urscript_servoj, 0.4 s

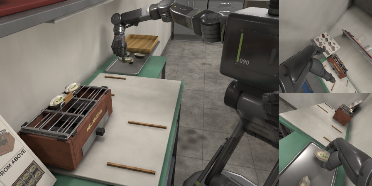R joints 70 105 -95 50 146 -92 -102, 139 -702 926, -11 13 -99, 74 67 0, 25, tips 15 18 124, 15 72 125, 7 44 66, -10 40 59, -21 39 53. L joints 41 30 14 120 78 -88 74, 445 199 1204, 8 -97 -23, -99 -10 7, 96, tips 15 12 123, 21 -106 124, 4 -106 125, -13 -107 122, -28 -104 102. Torso joints 289. Base. Camera 873 316 1397, -56 -67 -49, -77 64 -1
servoj([1.2259, 1.8385, -1.6542, 0.8653, 2.5540, -1.5973, -1.7864]) # right
rq_move(189) # right
set_thumb([0.015, 0.018, 0.124]) # right
set_index([0.015, 0.072, 0.125]) # right
set_middle([0.007, 0.044, 0.066]) # right
set_ring([-0.010, 0.040, 0.059]) # right
set_little([-0.021, 0.039, 0.053]) # right
servoj([0.7177, 0.5240, 0.2511, 2.0966, 1.3656, -1.5332, 1.2998]) # left
rq_move(0) # left
set_thumb([0.015, 0.012, 0.123]) # left
set_index([0.021, -0.106, 0.124]) # left
set_middle([0.004, -0.106, 0.125]) # left
set_ring([-0.013, -0.107, 0.122]) # left
set_little([-0.028, -0.104, 0.102]) # left
set_torso([0.289])
set_base([0.000, 0.000, 0.0000])

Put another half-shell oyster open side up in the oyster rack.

servoj([1.2246, 1.8364, -1.6445, 0.8566, 2.5490, -1.6081, -1.7832]) # right
rq_move(228) # right
set_thumb([0.016, 0.030, 0.122]) # right
set_index([0.017, 0.061, 0.123]) # right
set_middle([0.007, 0.045, 0.063]) # right
set_ring([-0.010, 0.042, 0.057]) # right
set_little([-0.021, 0.041, 0.051]) # right
set_base([0.000, 0.000, 0.0002])
